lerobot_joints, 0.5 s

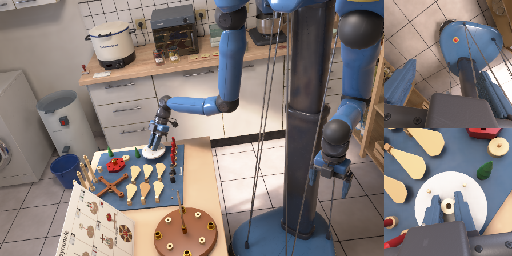R joints 76 1 86 36 -76 -77, 302 -572 74, 60 -4 -80, -7 -100 0, 21. L joints 8 -34 143 0 -108 -8, 220 235 191, 0 0 -100, 0 -100 0, 94. Torso joints 845. Base. Camera 1005 470 1008, -56 -60 -57, -65 75 -14
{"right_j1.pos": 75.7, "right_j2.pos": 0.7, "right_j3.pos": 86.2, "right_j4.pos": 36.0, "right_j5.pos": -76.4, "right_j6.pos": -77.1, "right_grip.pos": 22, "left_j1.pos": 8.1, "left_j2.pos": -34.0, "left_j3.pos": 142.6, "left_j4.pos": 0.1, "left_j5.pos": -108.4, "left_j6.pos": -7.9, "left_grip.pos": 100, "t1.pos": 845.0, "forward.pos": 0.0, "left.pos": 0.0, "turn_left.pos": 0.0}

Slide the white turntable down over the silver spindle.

{"right_j1.pos": 60.8, "right_j2.pos": -7.2, "right_j3.pos": 104.4, "right_j4.pos": 31.6, "right_j5.pos": -77.8, "right_j6.pos": -60.0, "right_grip.pos": 0, "left_j1.pos": 8.1, "left_j2.pos": -34.1, "left_j3.pos": 142.7, "left_j4.pos": 0.1, "left_j5.pos": -108.4, "left_j6.pos": -7.8, "left_grip.pos": 100, "t1.pos": 845.0, "forward.pos": 0.0, "left.pos": 0.0, "turn_left.pos": 0.0}
